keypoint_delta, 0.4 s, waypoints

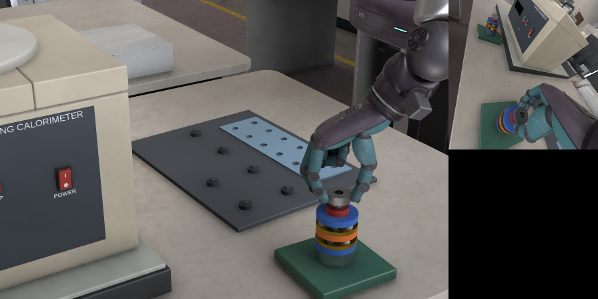R 155 500 912, 0 100 -1, -99 0 15, 28, tips 15 22 124, 24 64 125, 6 66 125, -10 41 64, -21 39 58. Base. Camera 631, 0 43 90, 100 1 0

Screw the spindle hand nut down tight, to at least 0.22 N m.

R501501500466500478538501524t501511499i499493498m499492498r499500496l501501497 B500500500
